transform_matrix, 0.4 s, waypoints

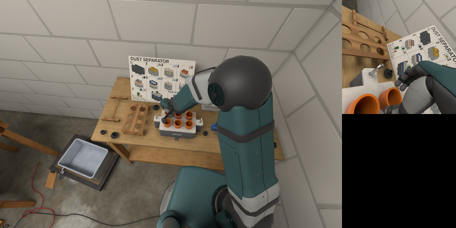R 413 372 133, 9 -6 -99, 59 80 0, 45, tips 15 17 125, 21 77 126, 4 77 125. Base. Head 21 58. Camera 5 198 826, 49 19 -85, 35 -94 0
matrix: -0.800 0.594 0.085 0.413 0.591 0.805 -0.063 0.372 -0.106 0.000 -0.994 0.133; gripper: 0.045; thumb: 0.015 0.017 0.125; index: 0.021 0.077 0.126; middle: 0.004 0.077 0.125
base: 0.000 0.000 0.000
head: 0.360 1.017

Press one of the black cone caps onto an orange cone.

matrix: -0.861 0.502 0.077 0.370 0.501 0.865 -0.041 0.429 -0.087 0.004 -0.996 0.163; gripper: 0.038; thumb: 0.015 0.023 0.123; index: 0.021 0.072 0.124; middle: 0.004 0.074 0.124
base: 0.000 0.000 0.001
